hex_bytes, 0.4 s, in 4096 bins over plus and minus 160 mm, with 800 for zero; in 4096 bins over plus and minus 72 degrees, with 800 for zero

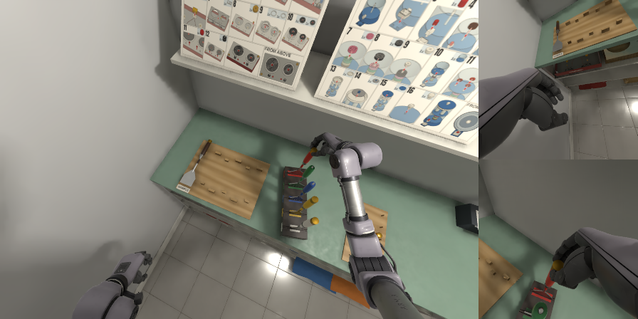R 307 667 368, -33 94 6, 16 0 99, 17, tips 15 32 123, 22 63 125, 5 65 125, -11 40 64, -27 38 57. L -339 779 -64, 3 98 -21, 7 -21 -98, 26, tips 15 -26 124, 22 -68 126, 5 -68 126, -11 -40 66, -27 -38 59. Base. Camera 993, 0 90 44, 100 0 0

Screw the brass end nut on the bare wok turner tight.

7F87F18046297FFD20FC27FD80F8028007EE7FE8007E07F27FF8017CE7FF8007EE800800800800800800B8D800800800800800800800800800800800800800800800800800800
